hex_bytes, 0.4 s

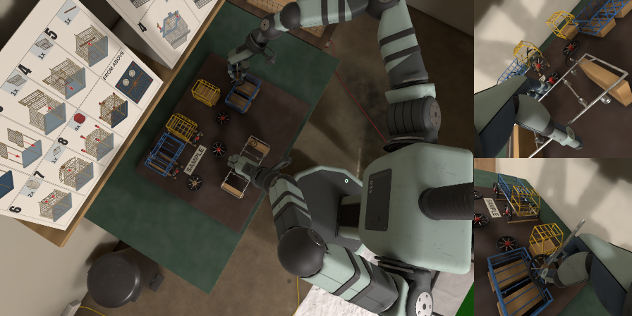R 0 974 455, 0 92 -38, -100 0 1, 3, tips 13 28 104, 13 50 106, 6 38 53, -8 35 48. L 29 1037 168, 1 99 13, 86 6 -50, 81, tips 13 11 103, 18 -89 104, 3 -89 105, -11 -90 102. Base. Camera 1099, 0 98 18, 100 0 0

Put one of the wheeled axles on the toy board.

A9252D95E800800800FFF80080080080080080080080080080080C7F5800800800800800800000800800800800800800800800800800800800800800800
